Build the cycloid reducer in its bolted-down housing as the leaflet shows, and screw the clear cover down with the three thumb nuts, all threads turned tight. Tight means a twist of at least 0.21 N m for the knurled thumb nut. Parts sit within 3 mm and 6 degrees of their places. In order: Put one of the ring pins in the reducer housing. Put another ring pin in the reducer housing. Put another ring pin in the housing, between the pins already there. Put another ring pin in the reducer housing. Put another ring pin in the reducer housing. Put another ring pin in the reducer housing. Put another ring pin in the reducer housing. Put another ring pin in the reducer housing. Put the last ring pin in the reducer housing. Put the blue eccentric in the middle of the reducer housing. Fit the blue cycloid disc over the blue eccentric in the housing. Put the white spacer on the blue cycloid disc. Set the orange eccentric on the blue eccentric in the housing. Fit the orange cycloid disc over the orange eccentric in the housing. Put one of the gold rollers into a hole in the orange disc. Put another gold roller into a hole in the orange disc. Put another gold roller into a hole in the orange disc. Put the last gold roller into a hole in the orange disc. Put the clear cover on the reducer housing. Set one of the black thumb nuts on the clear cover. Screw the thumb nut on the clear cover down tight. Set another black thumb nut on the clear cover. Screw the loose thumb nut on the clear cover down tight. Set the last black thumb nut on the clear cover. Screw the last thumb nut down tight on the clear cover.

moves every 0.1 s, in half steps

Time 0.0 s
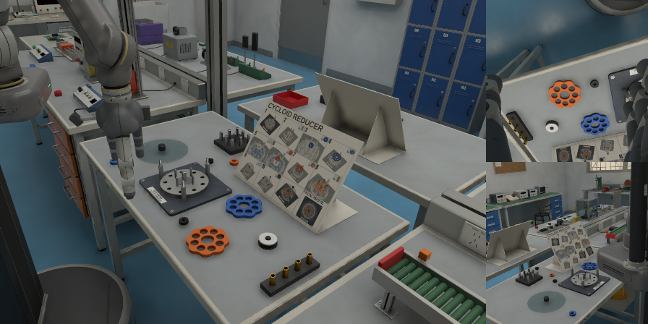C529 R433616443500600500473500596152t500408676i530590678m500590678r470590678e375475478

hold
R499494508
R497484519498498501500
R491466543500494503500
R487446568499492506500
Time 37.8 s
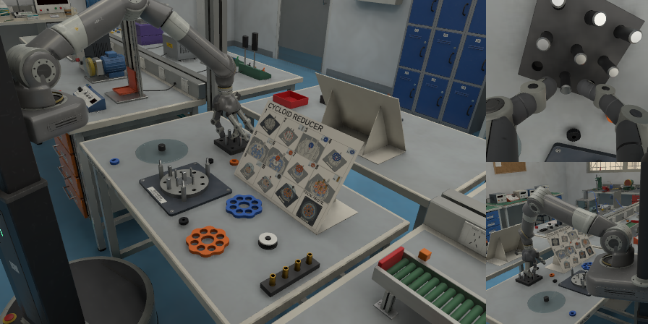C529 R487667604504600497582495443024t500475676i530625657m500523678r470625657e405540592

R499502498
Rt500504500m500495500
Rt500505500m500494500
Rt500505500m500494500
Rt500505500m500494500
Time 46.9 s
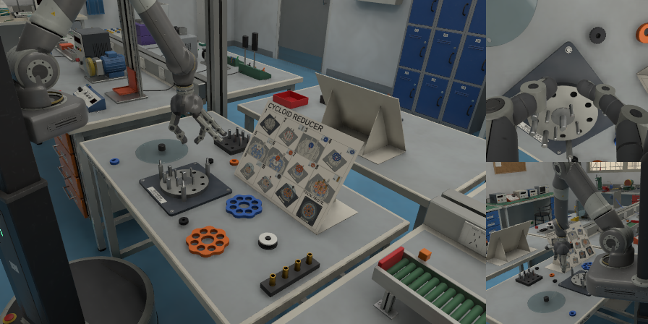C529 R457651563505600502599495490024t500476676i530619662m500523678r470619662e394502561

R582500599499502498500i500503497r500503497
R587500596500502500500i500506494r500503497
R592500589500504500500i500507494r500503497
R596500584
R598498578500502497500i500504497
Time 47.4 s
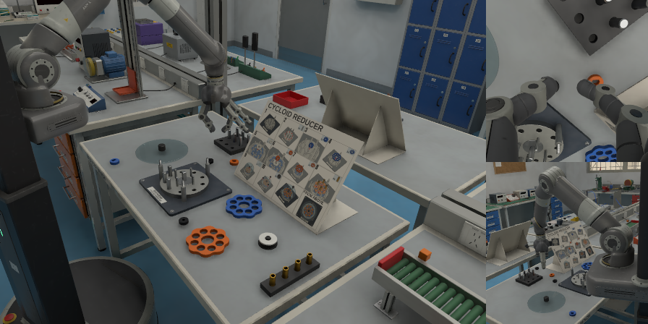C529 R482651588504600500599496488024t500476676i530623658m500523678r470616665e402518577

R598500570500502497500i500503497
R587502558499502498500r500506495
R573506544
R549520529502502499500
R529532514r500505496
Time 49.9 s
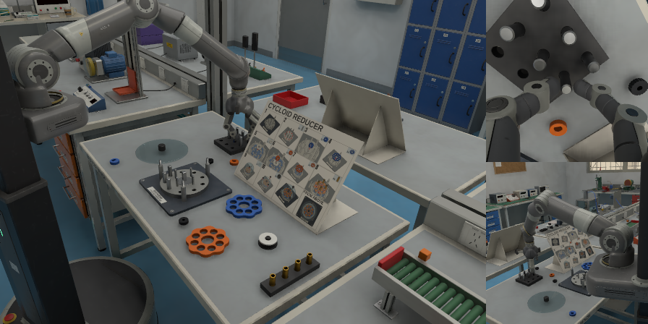C529 R501668601506600499599494486014t500480676i530625656m500518678r470624657e417545583

Rt500505500m500495500
Rt500505500m500494500
Rt500502499i500499501m500495498r500499501
Rt500506497i500494505m500488495r500495505
Rt500510495i500493506m500482491r500493506
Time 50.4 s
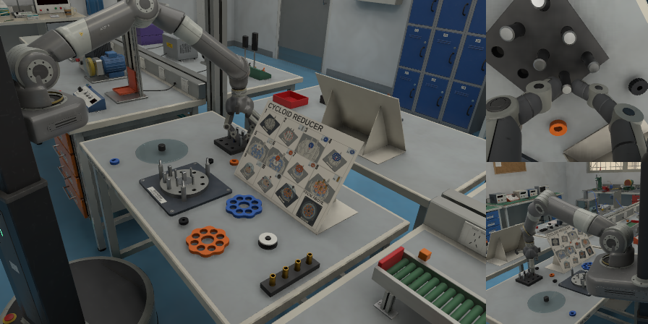C529 R501668601506600499599494486009t500482676i530622659m500515678r470622659e417545583

Rt500511495i500493506r500493506
Rt500512495i500492506m500482492r500492506
Ri500492506r500492506
Ri500492506r500492506
Ri500492505r500492505
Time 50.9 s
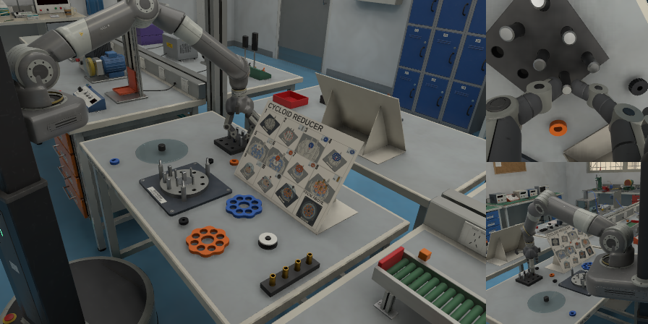C529 R502668601506600499599494486008t500483675i530611668m500514678r470611668e417545583

Ri500492505r500492505
R500498500i500492505
R500490500i500492504r500494503
R500478500
R500456500r500496502e487478502
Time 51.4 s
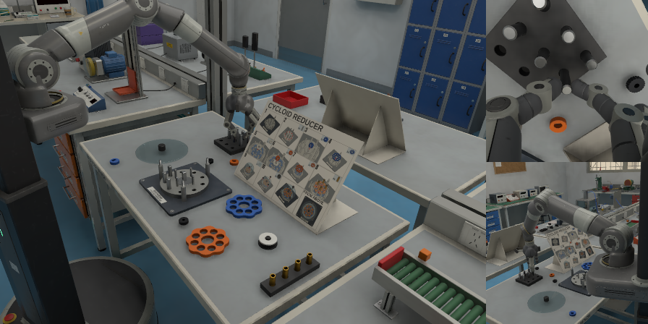C529 R501664601506600499599494486008t500483675i530599674m500514678r470601674e416543583

R499438498i500496502r500496502
R497422500
R490420497498498501500
R475432488500492503500i500498501r500497501
R454450476500486503500
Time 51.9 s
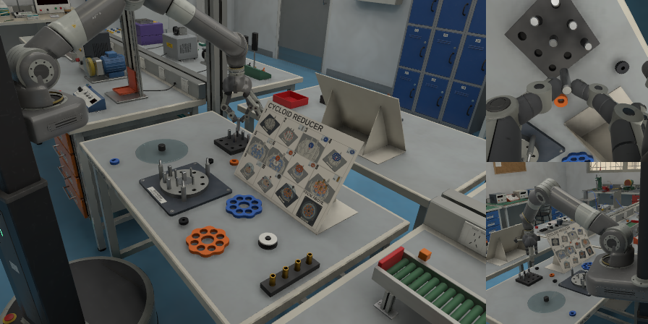C529 R498645600506600500599495490008t500483675i530595676m500514678r470596676e410531581

R431470458500480500500
R417486441500474500500
R410496421498470501500
R416498405498468501500
R427500392500468503500
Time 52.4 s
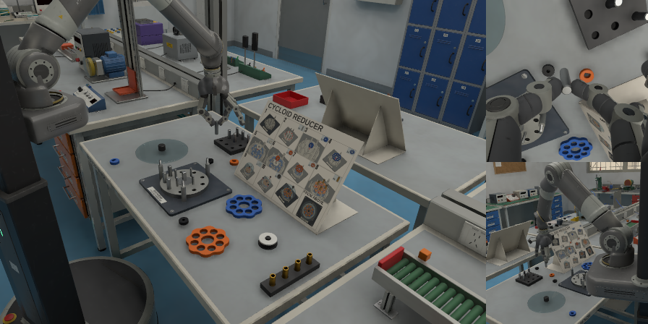C529 R476642579506600502598493517008t500483675i530595676m500514678r470595676e398510570

R438500387500468503500
R451500381498466501500
R458500378498466501500
R463498374498468501500
R466498375498468501500
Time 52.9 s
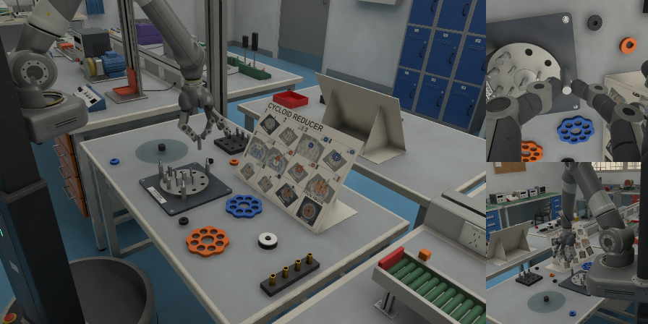C529 R463642546506600503588494547008t500483675i530595677m500514678r470595676e396498548

R466500375500468503500e498484435
R466500378500468503500e498488438
R462500387498472501500e496488439
R463500402498474501500
R471504427498480501500
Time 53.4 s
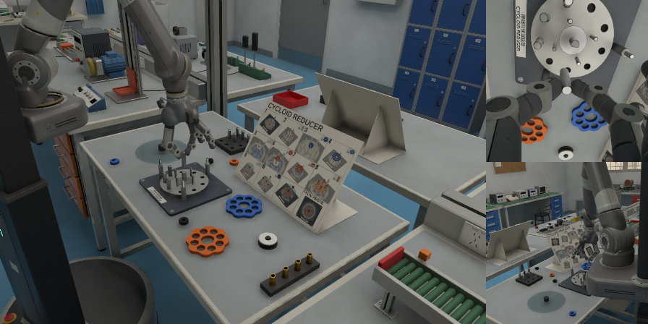C529 R454642515504600504572494569008t500483675i530595677m500514678r470595676e395494531

R478514452498486501500
R487532475
R494548492
R499560498
R500562500
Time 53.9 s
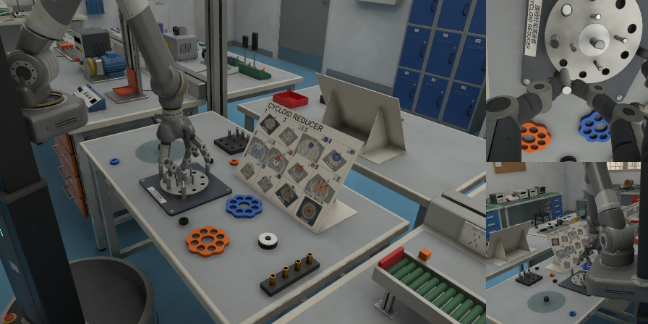C529 R451654511503600504569495572008t500483675i530595677m500514678r470595676e402498526

R500546500
R500526500
R500512500
hold
hold
hold
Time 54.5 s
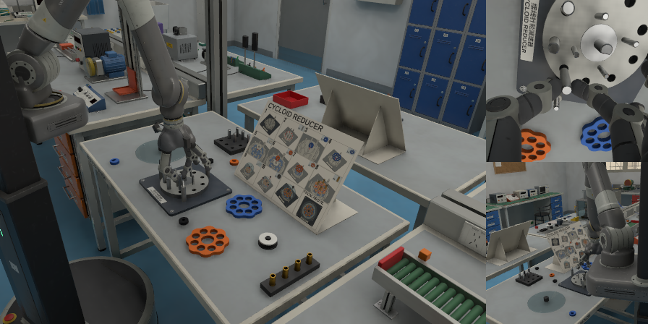C529 R452660511503600504569495572008t500483675i530595677m500514678r470595676e408503524

hold
R497502500502500496500
R496504501503500493500
R494506499502500496500
R498508501
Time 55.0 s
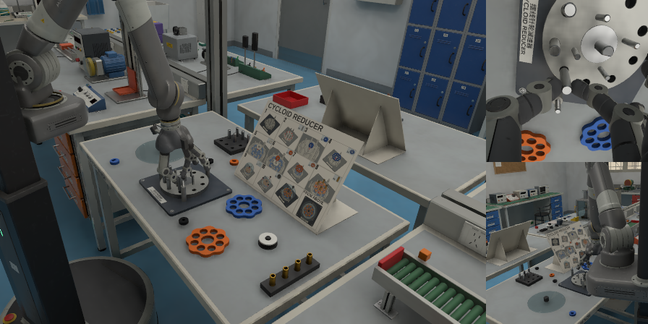C529 R451661511506600505569492572008t500483675i530595677m500514678r470595676e407502521

R501508502
R500508500
R499508498502500499500
R500510500
R500510500
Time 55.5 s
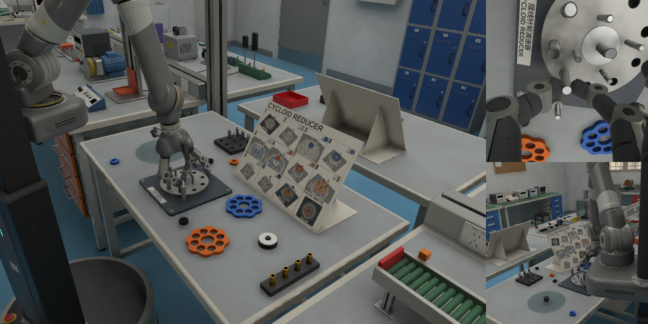C529 R451664511506600506569491572008t500483675i530595677m500514678r470595676e409504519

R501508502
R500508500
R500508500t500509497m500487495
Rt500503499m500496498
R500502500t500499500m500501500
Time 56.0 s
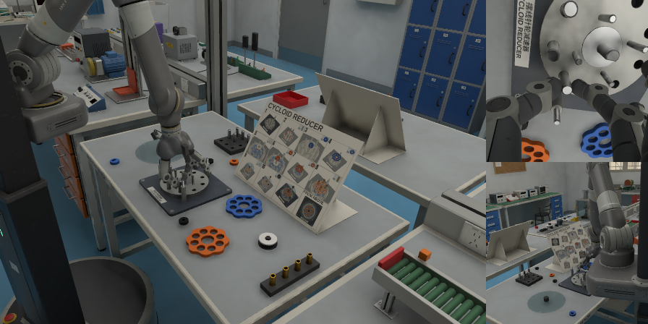C529 R451666511506600506569491572010t500482676i530595677m500515678r470595676e411505518

Rt500498500m500502500
Rt500496500m500502500
Rt500496500m500503500
hold
Ri500504498m500503500r500504498
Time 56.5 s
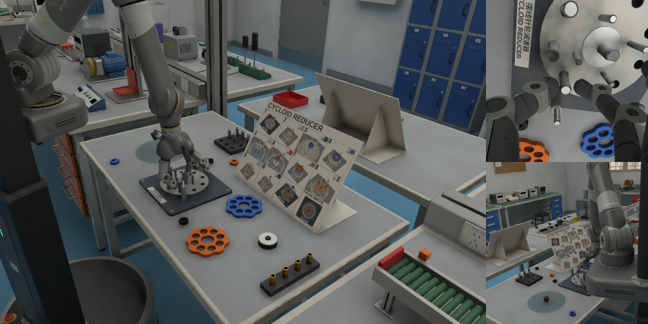C529 R451666511507600506569491572018t500478676i530595676m500519678r470595676e411505518

Ri500513493r500513493
Ri500518490r500517491
Ri500518489r500516490
Ri500516489r500516489
Ri500512491r500512490
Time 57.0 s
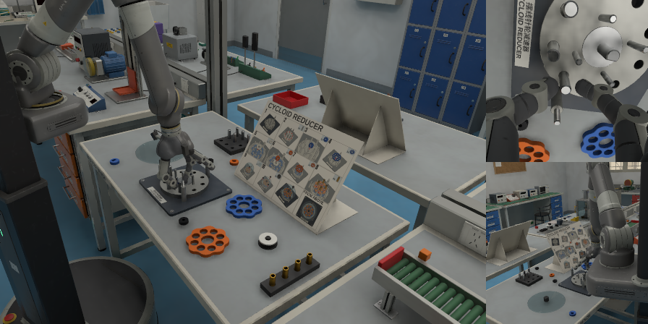C529 R451666511507600506569491572020t500477676i530619662m500520678r470618662e411505518

Ri500508493r500509493
Rr500503497
R498498501i500503497r500505496
R498488501i500505496
R500476500r500503497
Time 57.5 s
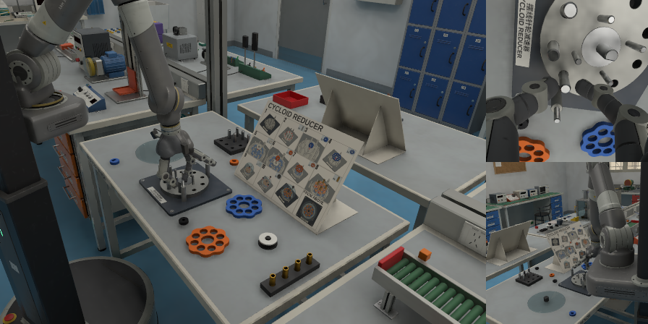C529 R451664511507600506569491572020t500477676i530623658m500520678r470624657e410505518

R500456500i500503497r500501499
R500442500t500498500m500502500
R503446508498498501500
R507460520
R517480545501494502500
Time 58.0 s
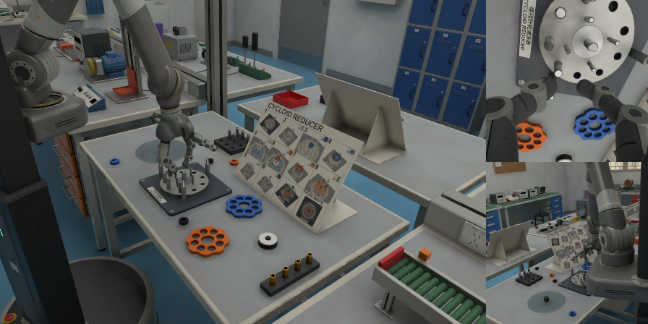C529 R452651514507600506568491573023t500476676i530625657m500522678r470625657e400497524

R525494568501488502500
R536500597498484501500
R543500617498482501500e512516572
R545500627498482501500e513520574
R546500629500482500500e513522567
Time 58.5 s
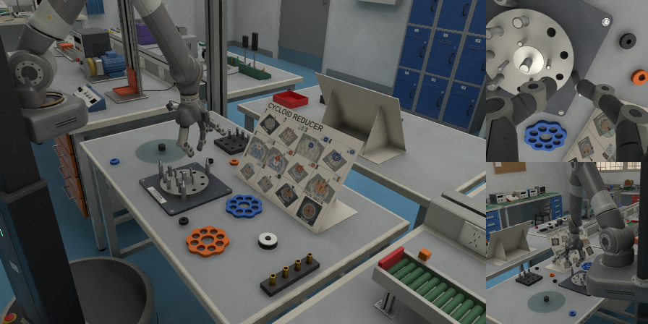C529 R462651544504600506555493583024t500475676i530625657m500522678r470625657e403500539

R546500629500480500500
R546500629500480500500
R546500629500480500500
R546500629500480500500
R546500629500482500500
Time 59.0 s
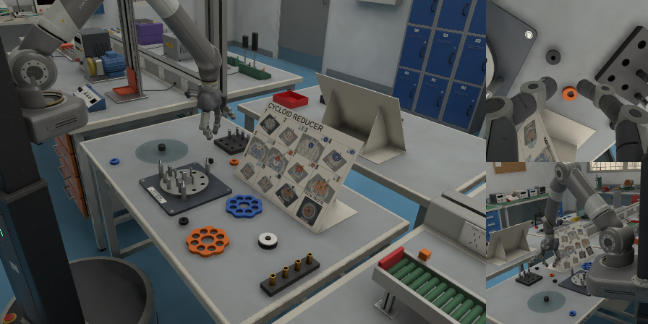C529 R475651579502600505539494592024t500475676i530625657m500522678r470625657e407509557

R547500630502482499500
R546498629502480499500
R547498623500480500500
R540502609500484500500
R533506592502488499500
